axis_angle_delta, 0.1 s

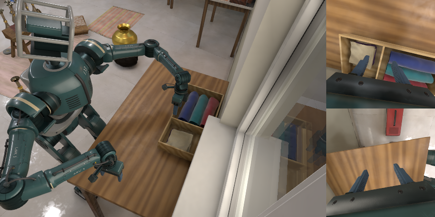R 402 -231 149, 0 0 -100, -100 -8 0, 72. L 530 247 160, 2 -10 -99, 1 99 -10, 64. Base. Camera 717 -555 1102, -21 62 -76, 92 39 6

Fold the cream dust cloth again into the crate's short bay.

right position: 0.0 0.0 0.0
left position: -3.8 2.3 0.8; rotation: 0.61 -0.79 0.00 1.0; gripper: 7.2
base: 0.0 0.0 0.0
